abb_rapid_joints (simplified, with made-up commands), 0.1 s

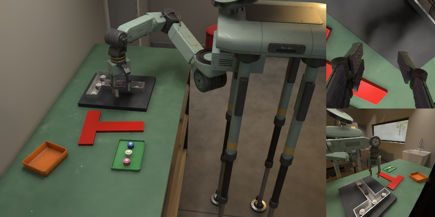R joints 55 111 -71 118 -62 96 -65, 607 65 101, 0 0 -100, -74 -67 0, 50. Torso joints 596. Base. Camera 217 1263 943, 13 -78 -61, -99 -16 -1
MoveAbsJ [55.2,111.1,-71.1,117.8,-62.2,95.7,-64.5], v10, fine, tool0;
g_MoveTo 49.8;
Set_torso [596.4];
Set_base [0.0,0.0,0.0];

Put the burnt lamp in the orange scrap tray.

MoveAbsJ [57.9,111.9,-72.1,116.5,-62.5,95.2,-59.3], v150, fine, tool0;
g_MoveTo 46.7;
Set_base [-0.1,-0.1,0.0];
